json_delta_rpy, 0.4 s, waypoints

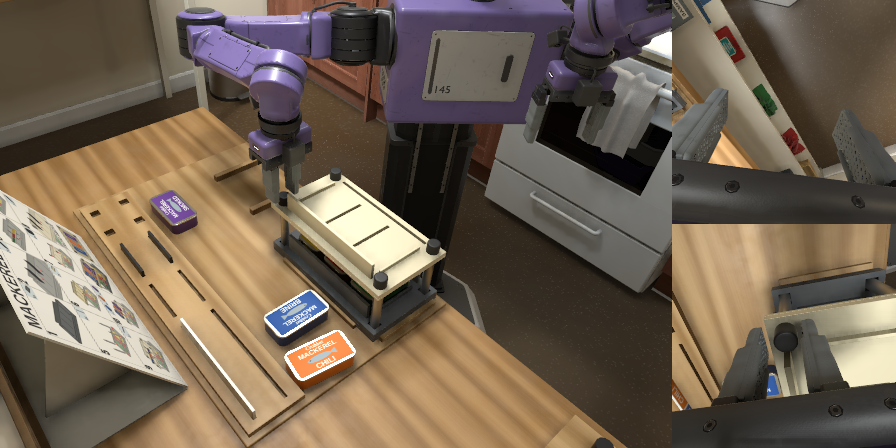R 370 -378 153, 0 0 -100, -62 79 0, 31. L 346 97 258, 0 0 -100, 0 100 0, 94. Base. Camera 1132 -341 757, -74 6 -67, 4 100 4

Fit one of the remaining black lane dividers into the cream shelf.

{"right": {"position": {"x": 3.5, "y": -61.1, "z": 18.0}, "rotation": {"roll": 0.1, "pitch": 0.0, "yaw": 0.0}}, "left": {"position": {"x": 0.1, "y": -0.1, "z": -0.3}}}
